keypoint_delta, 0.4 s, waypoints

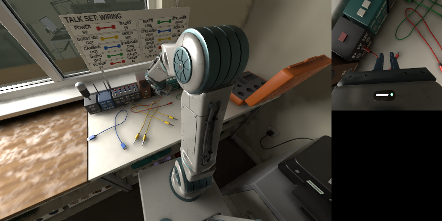R 1 471 559, 25 86 44, 86 1 -51, 17. Base. Camera 548, 0 75 66, 100 0 0

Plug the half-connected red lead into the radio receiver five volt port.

R497501504553501472528501447 B500500500
